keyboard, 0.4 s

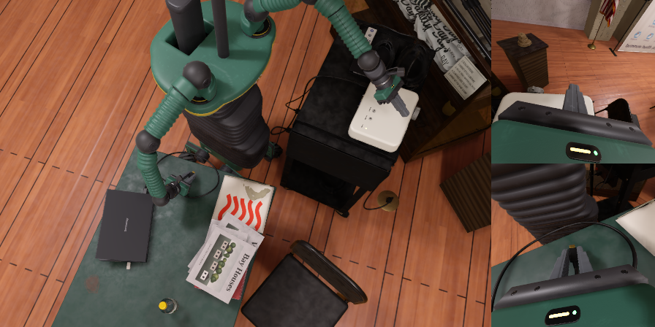R -290 1785 625, 37 67 64, 87 0 -50, 20. L 592 1303 706, 64 58 -51, -62 -1 -78, 0. Base. Camera 1819, -1 93 36, 100 1 0

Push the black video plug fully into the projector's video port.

R> d3 r82 x20
